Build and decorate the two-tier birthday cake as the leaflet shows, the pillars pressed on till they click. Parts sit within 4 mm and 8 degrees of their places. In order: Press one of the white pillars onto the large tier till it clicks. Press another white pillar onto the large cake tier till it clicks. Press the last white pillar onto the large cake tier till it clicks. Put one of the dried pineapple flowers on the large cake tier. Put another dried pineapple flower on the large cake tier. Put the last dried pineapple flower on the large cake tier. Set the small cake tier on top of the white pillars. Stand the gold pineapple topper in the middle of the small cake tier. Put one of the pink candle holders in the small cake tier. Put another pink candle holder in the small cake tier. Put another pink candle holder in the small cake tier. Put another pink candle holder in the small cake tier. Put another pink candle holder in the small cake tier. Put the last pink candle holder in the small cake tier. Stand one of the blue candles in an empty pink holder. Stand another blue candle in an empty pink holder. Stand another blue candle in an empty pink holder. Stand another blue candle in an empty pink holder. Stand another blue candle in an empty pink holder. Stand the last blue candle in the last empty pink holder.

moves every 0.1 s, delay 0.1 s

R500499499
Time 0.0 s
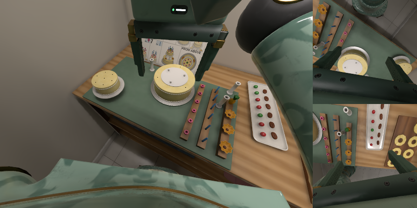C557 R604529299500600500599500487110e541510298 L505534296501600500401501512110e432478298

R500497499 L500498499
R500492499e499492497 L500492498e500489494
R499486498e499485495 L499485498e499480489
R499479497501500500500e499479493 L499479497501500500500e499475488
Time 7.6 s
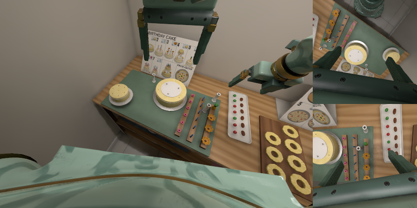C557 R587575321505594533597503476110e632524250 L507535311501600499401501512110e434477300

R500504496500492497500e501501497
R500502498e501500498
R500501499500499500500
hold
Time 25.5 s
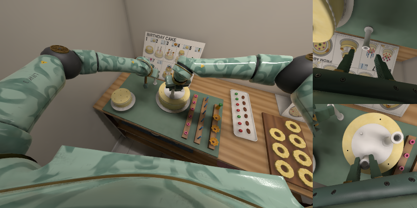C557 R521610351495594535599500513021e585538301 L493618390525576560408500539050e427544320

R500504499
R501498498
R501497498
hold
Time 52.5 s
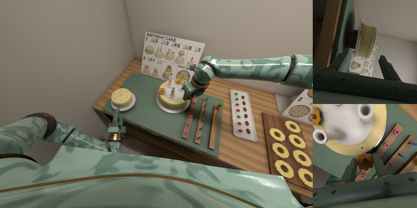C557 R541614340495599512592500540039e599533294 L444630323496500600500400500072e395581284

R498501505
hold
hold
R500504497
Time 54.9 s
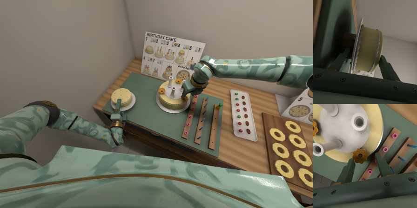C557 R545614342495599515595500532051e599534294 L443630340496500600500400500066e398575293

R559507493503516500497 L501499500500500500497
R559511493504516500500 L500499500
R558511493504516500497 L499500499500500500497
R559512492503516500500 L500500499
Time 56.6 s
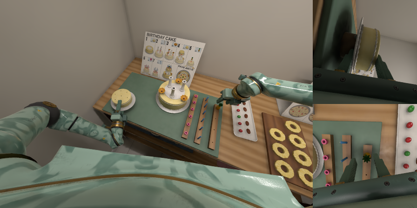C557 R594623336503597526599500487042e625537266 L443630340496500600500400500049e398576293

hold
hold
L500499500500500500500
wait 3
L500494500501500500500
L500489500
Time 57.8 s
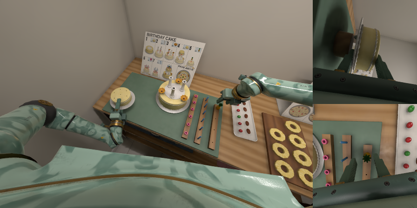C557 R594623336503597526599500487042e625537266 L443625340496499600500400499049e395573293

hold
hold
L507494503501503500500
L515489506502506500500
L520485509502508500500
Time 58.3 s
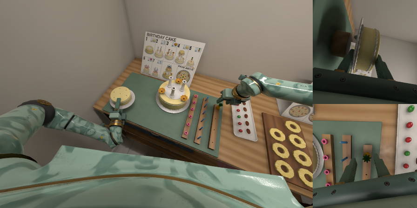C557 R594623336503597526599500487042e625537266 L445623341499498600500400498049e396572294

L522484510501508500500
L526480511501510500500e503486512
L530477513501512500500e500485510
L534473515501514500500e498484509
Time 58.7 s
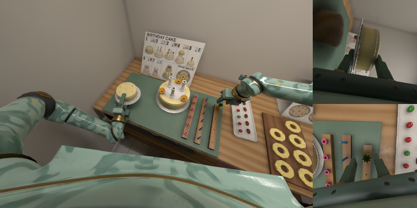C557 R594623336503597526599500487042e625537266 L453618345510498599500400498049e397568298

L536471516501515500500e499483509
L539469517502515500500e501481511
L539469517502515500500e502482510
L538472515501515500500e505481512
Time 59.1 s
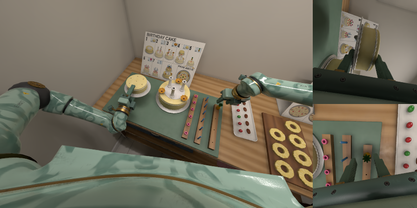C557 R594623336503597526599500487042e625537266 L468607352530498595499400498049e397560303

L536474514501515499500
L534476513501513499500
L530479512501512500500e508487509
L526482509501512500500e505489506
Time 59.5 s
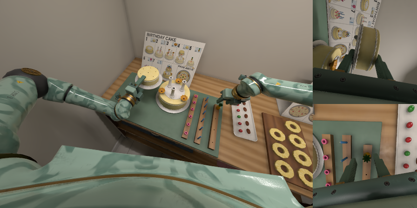C557 R594623336503597526599500487042e625537266 L483597358549498587499400498049e400552308

L521486506501512499500
L519488505501513499500
L518490504501515499500e500493502
L517492503501517499500
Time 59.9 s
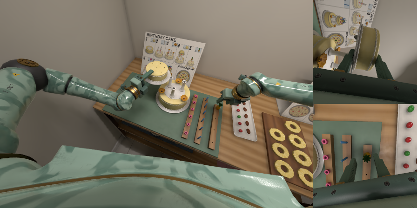C557 R594623336503597526599500487042e625537266 L493592361563498577499400498049e402547311

L516493501501518499500
L516492501501518499500e502495502
L516493501501518499500
L515495501501517499500
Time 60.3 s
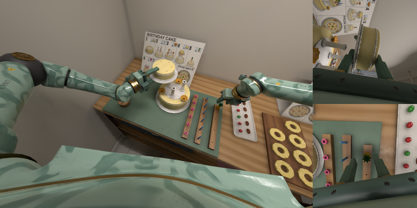C557 R594623336503597526599500487042e625537266 L501589362583497556498400498049e403544312

L516495500501518499500
L516497499500518500500
L516499499500518500500e520499508
L515501498501518499500e522504507
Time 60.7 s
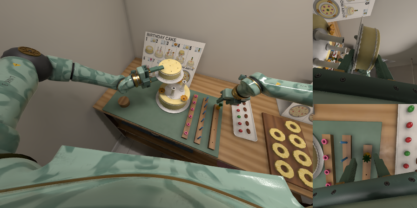C557 R594623336503597526599500487042e625537266 L507588362593497536498400499049e409541315

L514504496501517499500e523508506
L513506495500517499500e525511505
L512506495500516499500e527513504
L510507495500514499500e527513503
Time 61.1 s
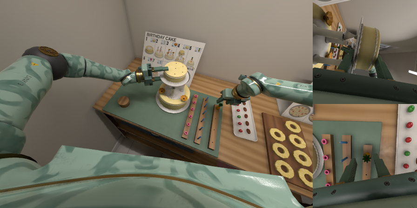C557 R594623336503597526599500487042e625537266 L514590361600497507497400499049e422545318

L508505496500511499500e524512502
L505503498500506499500e514509500
L502499499500502499500e505504500
Le500501500
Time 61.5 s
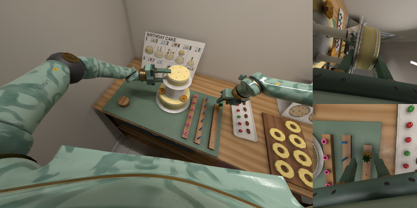C557 R594623336503597526599500487042e625537266 L516592360600497493497400500049e428548318

hold
hold
hold
L499503500499501499500
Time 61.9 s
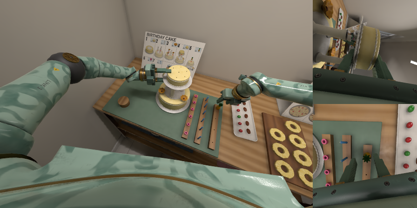C557 R594623336503597526599500487042e625537266 L516592360600497493497400500049e428548318

L498508499499502500500
L499510499
L500508499
L500506499
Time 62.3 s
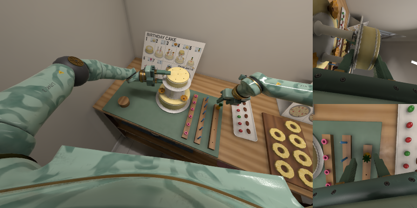C557 R594623336503597526599500487042e625537266 L516596360600498491498400501049e430550318

L500505499
L500502500
hold
hold
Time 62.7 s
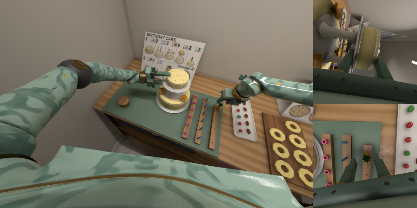C557 R594623336503597526599500487042e625537266 L516598360600498491498400501049e431553317

hold
hold
hold
L499498498
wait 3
R501508499 L500499500500500500523
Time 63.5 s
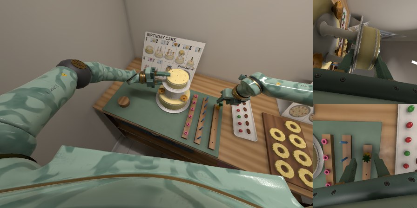C557 R594623336503597526599500487042e625537266 L516598360600498491498400501049e431552317

R502517499
R502525499
R501528499
R500526499 L500500499
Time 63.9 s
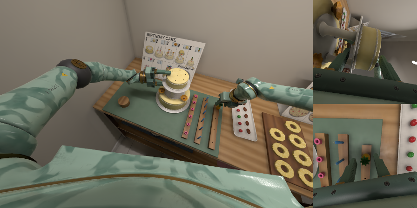C557 R595630336503597526599501487042e624540267 L516598360600498491498400501072e431552318

R500521500 L498500499
R500512500 L487500500
R500505499500501500497 L474500502
R499500500500501500496 L465500503500498500500
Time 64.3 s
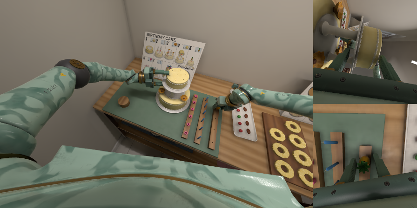C557 R595638336503597526599500487042e622545269 L513598360600498492498400501072e429552317

L461500504500495500500
R500499500500500500497 L460499506500490500500e460495492
L461497508500485500500e455494488
R500499499500500500497 L462496509500482500500e456492486
